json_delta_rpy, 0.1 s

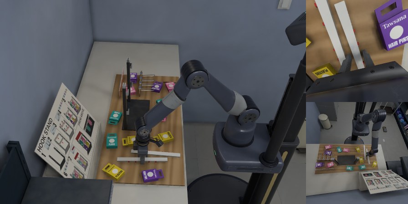R 537 110 20, 0 0 -100, -5 100 0, 36. Base. Camera 498 1147 1277, 0 -76 -65, -100 -2 3

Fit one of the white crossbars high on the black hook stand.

{"arm": {"position": {"x": 0.0, "y": -0.3, "z": -0.3}, "rotation": {"roll": -0.1, "pitch": 0.1, "yaw": 0.0}, "grip": 0.00}}
